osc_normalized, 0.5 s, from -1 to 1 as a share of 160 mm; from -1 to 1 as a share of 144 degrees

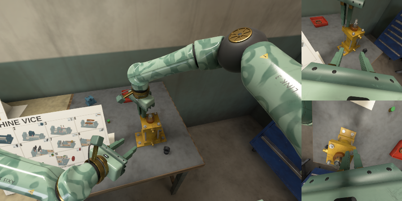R 512 -65 170, 0 0 -100, 85 53 0, 12. L 367 16 173, 62 -62 -48, -71 -71 0, 48. Base. Head -13 44. Camera 126 -18 621, 71 -16 -69, -22 -98 0

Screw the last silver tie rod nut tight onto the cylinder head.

[-0.002, -0.004, -0.001, 0.001, -0.001, 0.012, 0.51, 0.000, 0.000, 0.000, 0.000, 0.000, 0.000, 0.13, 0.000, 0.000, 0.000, 0.000, 0.000]
